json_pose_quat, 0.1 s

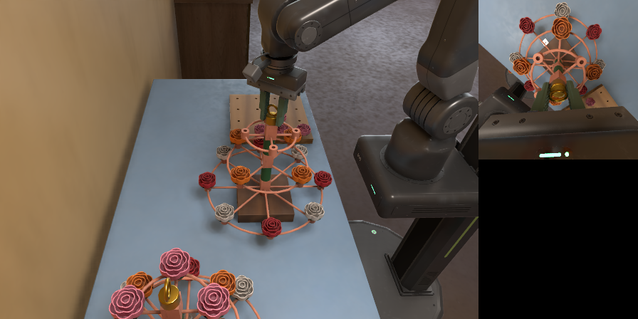R 465 50 286, 0 0 -100, 82 -58 0, 29. Base. Camera 571 662 727, -4 -73 -68, -100 4 2
{"arm": {"position": [0.465, 0.050, 0.286], "rotation": [0.001, 0.888, 0.459, 0.001], "gripper": 0.029}, "base": [0.000, 0.000, 0.000]}

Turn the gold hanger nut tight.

{"arm": {"position": [0.465, 0.049, 0.285], "rotation": [0.001, 0.970, 0.243, 0.000], "gripper": 0.018}}
